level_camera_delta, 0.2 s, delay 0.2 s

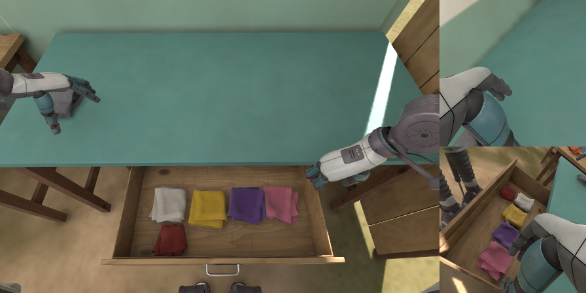R 306 552 204, 25 97 1, -97 25 1, 43, tips 21 26 153, 30 90 154, 6 90 154. L -436 515 412, 4 100 -3, -53 0 -85, 119, tips 22 14 152, 30 -130 153, 6 -130 154. Base. Head 0 60. Camera 1439, 0 87 50, 100 0 0

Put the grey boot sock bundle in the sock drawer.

R500500500500500500499t500499500i500500500 L445505555502479502500t500500500i500501501m500500500 B500500500 E500501
